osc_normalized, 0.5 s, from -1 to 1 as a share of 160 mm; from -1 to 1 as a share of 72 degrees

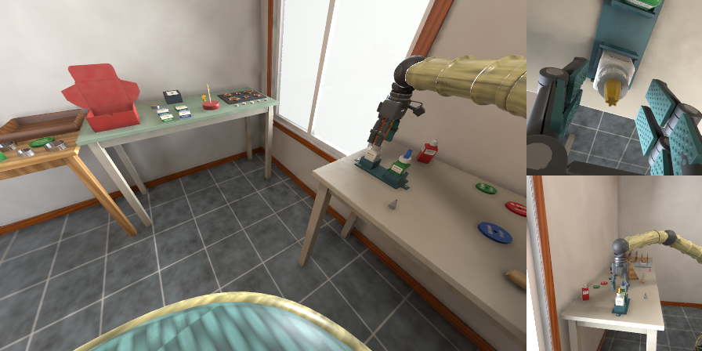R 884 219 990, 1 -1 -100, -98 19 -1, 60. Base. Camera 108 63 1329, 52 57 -64, 74 -68 0

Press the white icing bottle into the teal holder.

[-0.155, -0.092, 0.325, 0.035, -0.142, 0.172, -0.39, 0.000, 0.000, 0.000]
